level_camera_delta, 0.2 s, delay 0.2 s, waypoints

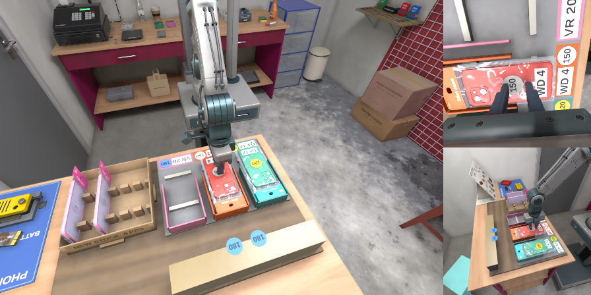R -13 523 415, -1 100 2, -29 -3 96, 28. Base. Camera 595, -1 73 69, 100 1 0

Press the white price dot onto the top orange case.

R501499496498500499500 B500500500
